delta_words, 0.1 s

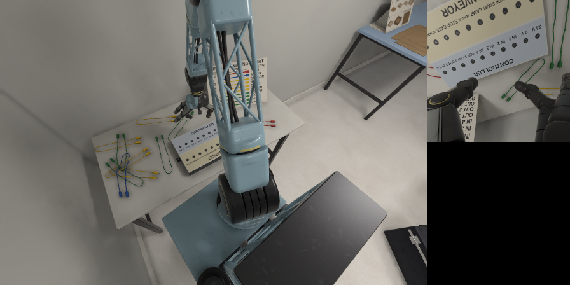R -87 788 674, -3 100 3, -99 -3 -12, 76, tips 0 -56 176, 30 125 157, 0 44 174, -30 125 157. Base. Head -37 58. Camera 971, 0 85 53, 100 0 0

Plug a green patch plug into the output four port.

R left 24 down 1 away 48 tipaway 7 cw 10 tipleft 1 close 17t500509497i500500500m500490486r500500500 B500500500
